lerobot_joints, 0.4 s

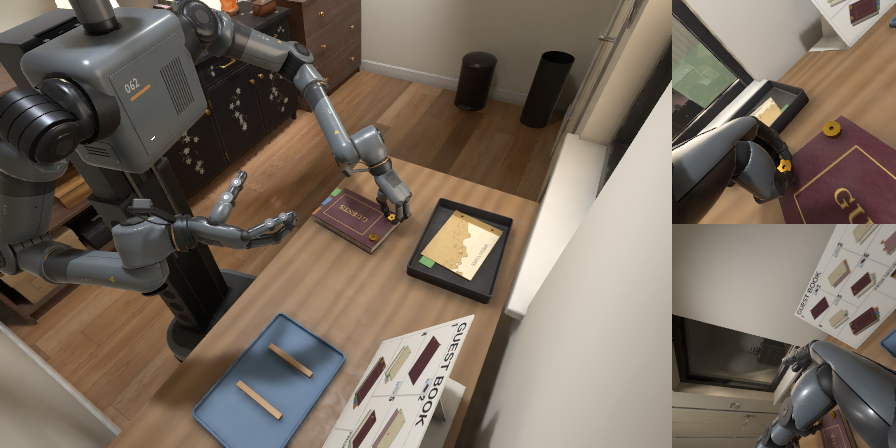R joints -33 23 8 134 -89 33 -127, 430 -170 364, 41 89 21, 87 -32 -38, 96, tips 17 -13 122, 29 106 123, 6 107 125, -18 107 121. L joints 38 49 -64 93 37 -41 37, 607 148 45, -2 0 -100, -90 43 2, 13, tips 16 -35 122, 25 -64 124, 6 -65 123, -13 -42 57. Torso joints 742. Camera 716 -585 812, -24 64 -73, 95 30 -5
{"right_j1.pos": -32.9, "right_j2.pos": 22.7, "right_j3.pos": 7.6, "right_j4.pos": 134.1, "right_j5.pos": -89.1, "right_j6.pos": 32.9, "right_j7.pos": -127.2, "right_grip.pos": 100, "right_thumb_x.pos": 16.8, "right_thumb_y.pos": -12.7, "right_thumb_z.pos": 121.9, "right_index_x.pos": 29.1, "right_index_y.pos": 106.0, "right_index_z.pos": 123.5, "right_middle_x.pos": 5.6, "right_middle_y.pos": 107.0, "right_middle_z.pos": 124.6, "right_ring_x.pos": -18.0, "right_ring_y.pos": 106.8, "right_ring_z.pos": 121.1, "left_j1.pos": 37.9, "left_j2.pos": 49.1, "left_j3.pos": -64.3, "left_j4.pos": 92.7, "left_j5.pos": 37.1, "left_j6.pos": -40.8, "left_j7.pos": 37.0, "left_grip.pos": 14, "left_thumb_x.pos": 16.5, "left_thumb_y.pos": -34.6, "left_thumb_z.pos": 121.9, "left_index_x.pos": 25.1, "left_index_y.pos": -64.4, "left_index_z.pos": 123.9, "left_middle_x.pos": 5.6, "left_middle_y.pos": -64.6, "left_middle_z.pos": 123.4, "left_ring_x.pos": -13.5, "left_ring_y.pos": -42.0, "left_ring_z.pos": 56.7, "t1.pos": 742.5}

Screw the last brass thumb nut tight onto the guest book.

{"right_j1.pos": -33.0, "right_j2.pos": 22.7, "right_j3.pos": 7.6, "right_j4.pos": 134.1, "right_j5.pos": -89.1, "right_j6.pos": 32.9, "right_j7.pos": -127.2, "right_grip.pos": 100, "right_thumb_x.pos": 16.8, "right_thumb_y.pos": -12.7, "right_thumb_z.pos": 121.9, "right_index_x.pos": 29.1, "right_index_y.pos": 105.9, "right_index_z.pos": 123.5, "right_middle_x.pos": 5.6, "right_middle_y.pos": 107.0, "right_middle_z.pos": 124.6, "right_ring_x.pos": -18.0, "right_ring_y.pos": 106.8, "right_ring_z.pos": 121.1, "left_j1.pos": 49.2, "left_j2.pos": 52.7, "left_j3.pos": -72.7, "left_j4.pos": 87.7, "left_j5.pos": 77.0, "left_j6.pos": -31.8, "left_j7.pos": -10.3, "left_grip.pos": 0, "left_thumb_x.pos": 18.5, "left_thumb_y.pos": -46.5, "left_thumb_z.pos": 117.9, "left_index_x.pos": 24.1, "left_index_y.pos": -57.4, "left_index_z.pos": 121.9, "left_middle_x.pos": 5.6, "left_middle_y.pos": -58.5, "left_middle_z.pos": 121.4, "left_ring_x.pos": -13.5, "left_ring_y.pos": -43.2, "left_ring_z.pos": 56.6, "t1.pos": 742.4}
